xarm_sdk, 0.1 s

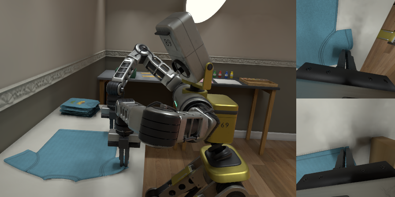R 380 -76 794, 1 0 -100, -100 1 -1, 5. L 306 195 794, 0 0 -100, -100 1 0, 5. Base. Camera 245 977 1255, -1 -96 -27, -100 0 6
right.set_servo_cartesian([379.8, -76.5, 794.3, -179.7, 0.1, -90.7])
right.set_gripper_position(42)
left.set_servo_cartesian([305.5, 195.3, 794.4, 179.8, -0.1, -90.7])
left.set_gripper_position(37)
base.move(0.0, 0.0, 0.0)

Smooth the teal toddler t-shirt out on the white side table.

right.set_servo_cartesian([381.8, -76.3, 792.3, -180.2, 0.0, -90.8])
right.set_gripper_position(53)
left.set_servo_cartesian([308.7, 195.5, 791.4, 179.9, 0.0, -90.7])
left.set_gripper_position(61)
